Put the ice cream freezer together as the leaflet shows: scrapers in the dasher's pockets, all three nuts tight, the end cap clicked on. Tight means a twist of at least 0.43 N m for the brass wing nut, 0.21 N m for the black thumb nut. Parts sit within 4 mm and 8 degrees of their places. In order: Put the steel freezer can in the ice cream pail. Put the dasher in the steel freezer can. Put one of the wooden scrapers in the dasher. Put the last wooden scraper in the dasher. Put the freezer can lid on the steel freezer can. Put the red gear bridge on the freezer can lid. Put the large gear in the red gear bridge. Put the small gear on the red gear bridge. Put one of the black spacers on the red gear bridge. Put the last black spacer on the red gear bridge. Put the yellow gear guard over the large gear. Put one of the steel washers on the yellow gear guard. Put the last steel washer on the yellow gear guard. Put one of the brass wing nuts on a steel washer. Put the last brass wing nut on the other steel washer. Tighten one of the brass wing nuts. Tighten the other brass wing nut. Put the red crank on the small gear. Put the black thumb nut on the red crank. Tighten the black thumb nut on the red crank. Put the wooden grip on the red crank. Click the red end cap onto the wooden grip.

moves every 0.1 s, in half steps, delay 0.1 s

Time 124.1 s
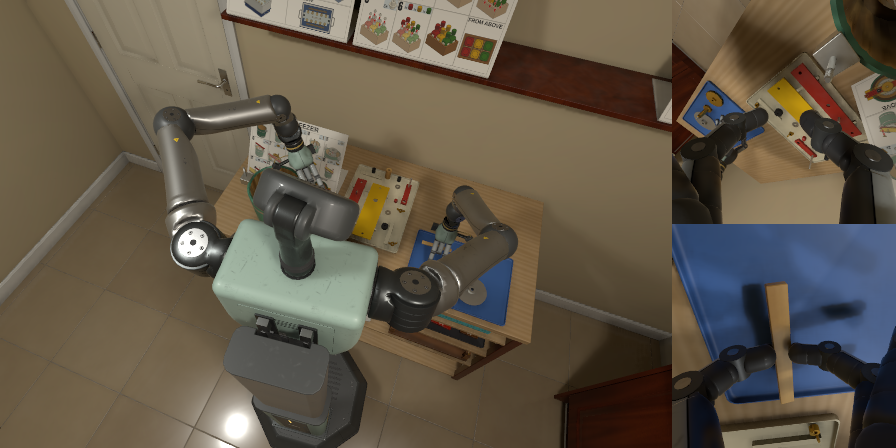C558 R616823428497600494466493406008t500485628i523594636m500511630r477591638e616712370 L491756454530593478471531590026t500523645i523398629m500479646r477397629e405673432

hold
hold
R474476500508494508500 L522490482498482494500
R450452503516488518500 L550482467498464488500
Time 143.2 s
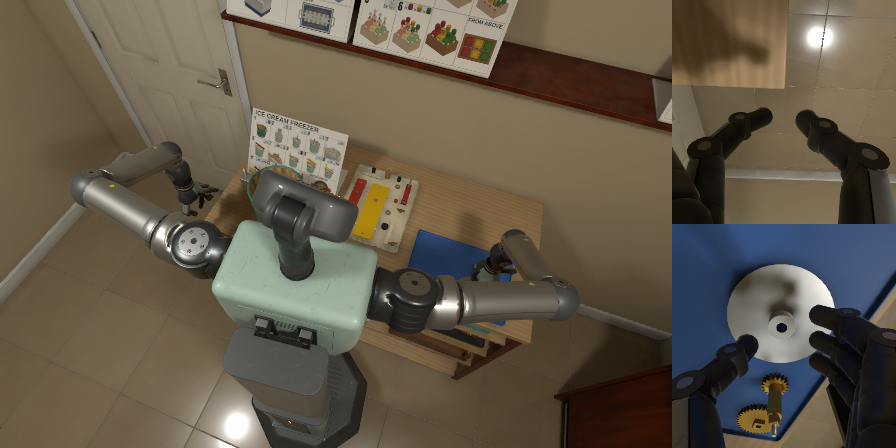C558 R642816384500600498509498400042t500469645i523529646m500529647r477529647e634700326 L381800454500600500460500409019t500519645i523398629m500483647r477397629e358690394

R498508500
R498510498
R498510496
R500510496
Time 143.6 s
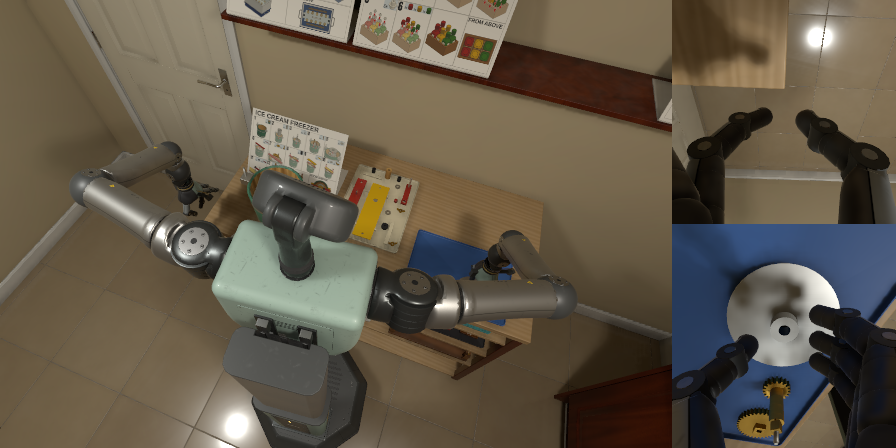C558 R642818384500600498509498400042t500469645i523529646m500529647r477529647e634701327 L381800454500600500460500409019t500519645i523398629m500483647r477397629e358690394

R500510498
R500508498
R500508498
R498510498
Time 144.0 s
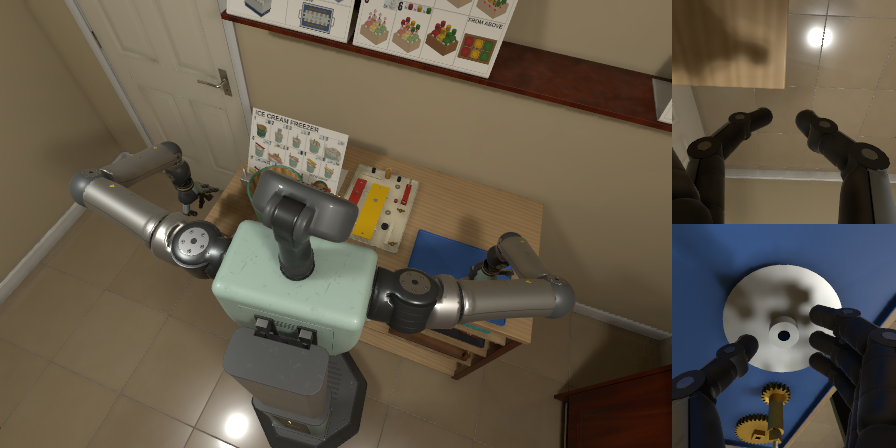C558 R642820384500600498509498400042t500469645i523529646m500529647r477529647e633702328 L381800454500600500460500409019t500519645i523398629m500483647r477397629e358690394

R498510498
R500508498
R500508498
R500510498
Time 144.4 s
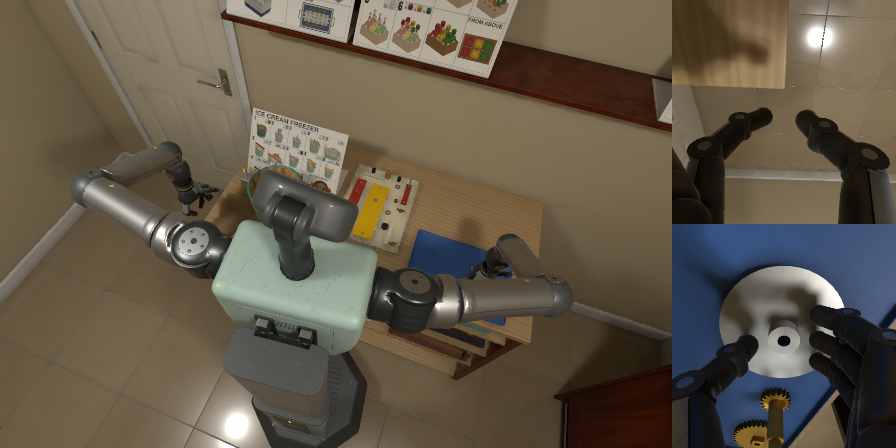C558 R642823384500600498509498400042t500469645i523529646m500529647r477529647e633703329 L381800454500600500460500409019t500519645i523398629m500483647r477397629e358690394

R500510498
R500498498
R500498496
hold
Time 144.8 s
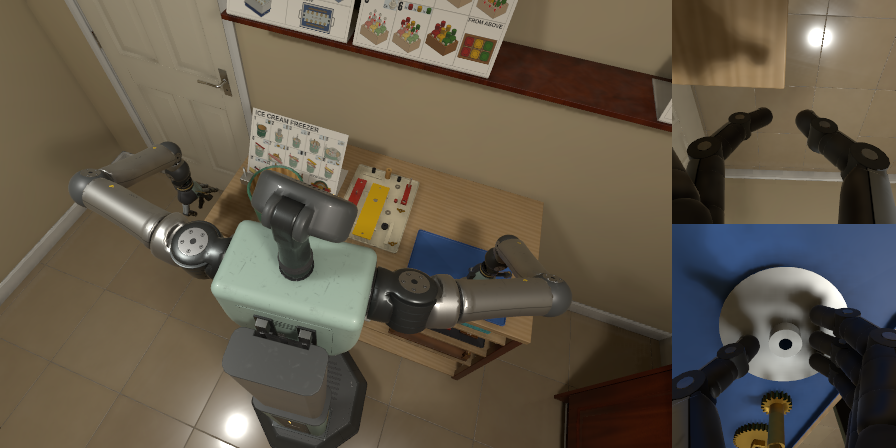C558 R642823385500600498509498400042t500469645i523529646m500529647r477529647e633703329 L381800454500600500460500409019t500519645i523398629m500483647r477397629e358690394

hold
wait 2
Rt500502500i500499500m500499500r500499500
Rt500505500i500495500m500495500r500495500
Rt500509500i500492500m500492500r500492500
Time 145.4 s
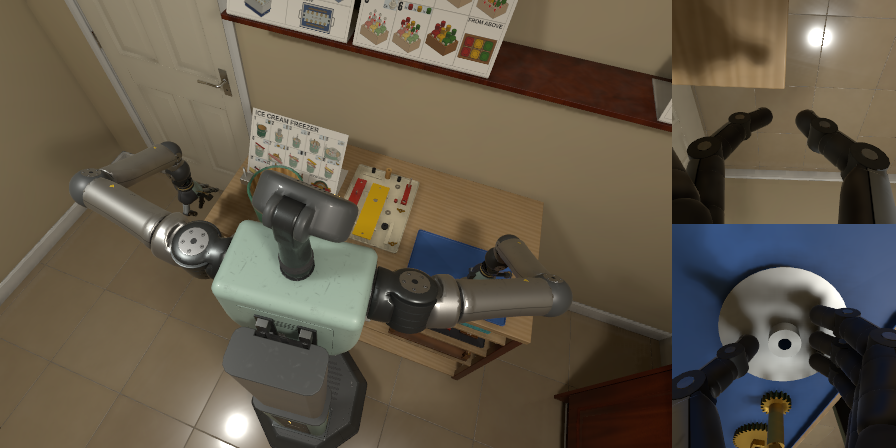C558 R642823385500600498509498400040t500470645i523528646m500528647r477528646e633703329 L381800454500600500460500409019t500519645i523398629m500483647r477397629e358690394

Rt500511500i500490500m500489500r500489500
Rt500503499i500499500m500499500r500499500
Rt500507498i500497499m500497499r500497499
Rt500509497i500496499m500496499r500496499
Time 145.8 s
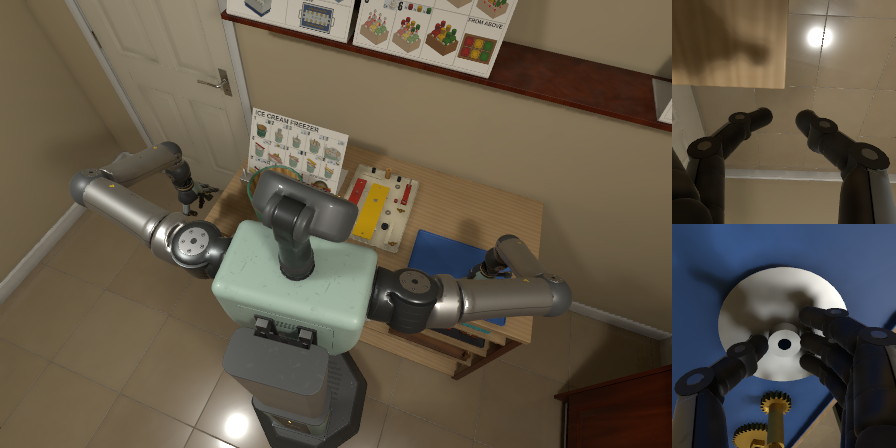C558 R642824384500600498509498400026t500478644i523522646m500522647r477521646e633703329 L381800454500600500460500409019t500519645i523398629m500483647r477397629e358690394

Rm500494499
hold
R500500498i500498500m500494499
Ri500498500m500493499r500498500
R500502496m500493498
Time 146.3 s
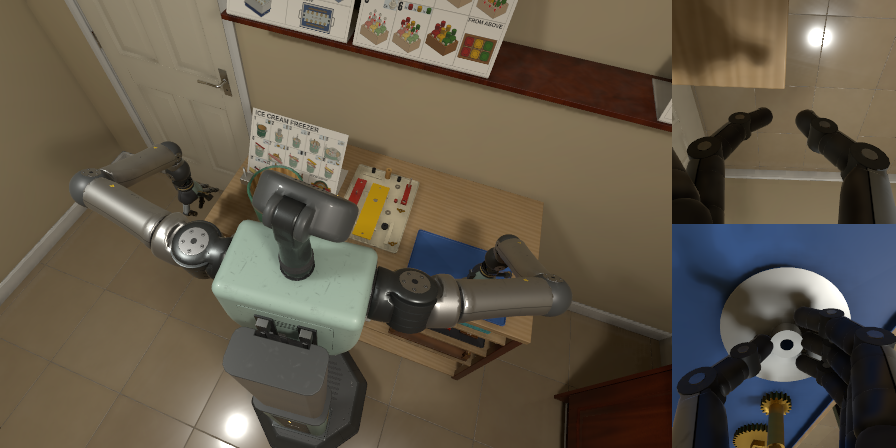C558 R642824385500600498509498400022t500482644i523516646m500521647r477516646e633704330 L381800454500600500460500409019t500519645i523398629m500483647r477397629e358690394

Rm500492498
Rt500506499i500499500
R500500498
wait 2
R498474502
R496446506
R492426516t500507498i500499500m500490498r500499500
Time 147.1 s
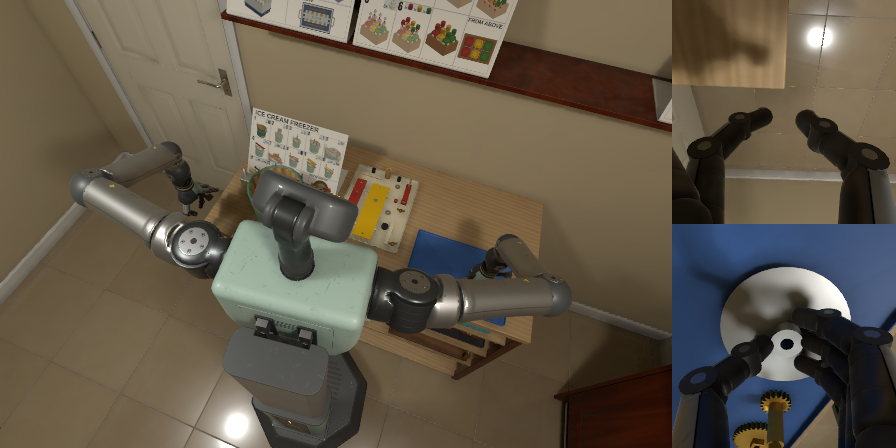C558 R642820385500600498509498400022t500482644i523515645m500521647r477515646e634701328 L382800454500600500460500409019t500519645i523398629m500483647r477397629e358690394

R482418522
R466420528
R452430531
R436450529t500504499m500492497
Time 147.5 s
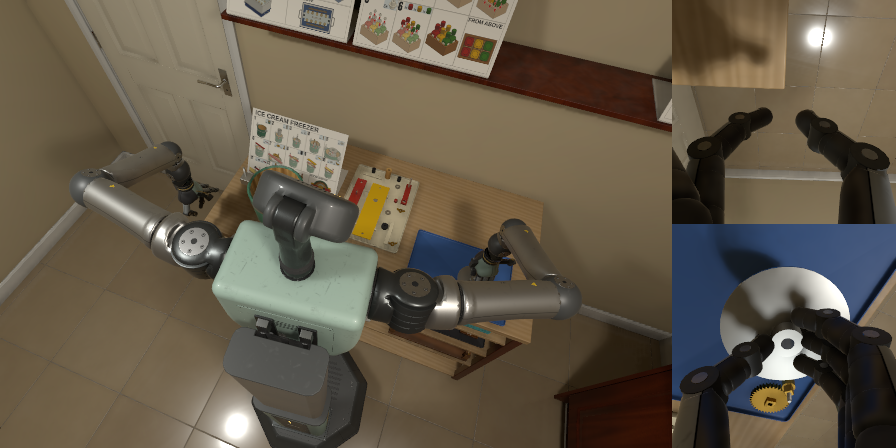C558 R638805389500600498509498400021t500483644i523514645m500522648r477514646e634698326 L382800454500600500460500409019t500519645i523398629m500483647r477397629e358690394

R424472525t500502499i500501500r500501500
R420486519m500493498
R428494513t500501500i500502501r500502501
R450498505t500503499i500501500m500492498r500501500
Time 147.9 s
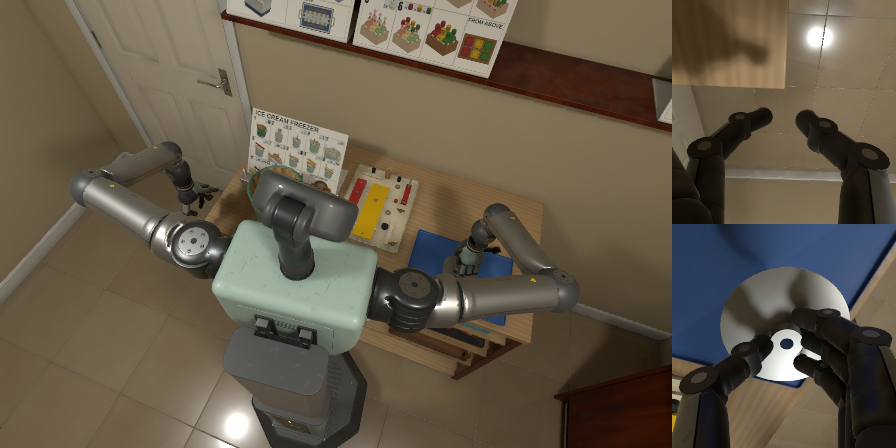C558 R620798396500600498509498400022t500481645i523515645m500521647r477515646e634698332 L381800454500600500460500409019t500519645i523398629m500483647r477397629e358690394

R470498500t500506498i500499500m500491497r500499500
R488498498500500500500m500492498
Rt500506498i500499500r500499500
Rm500493498
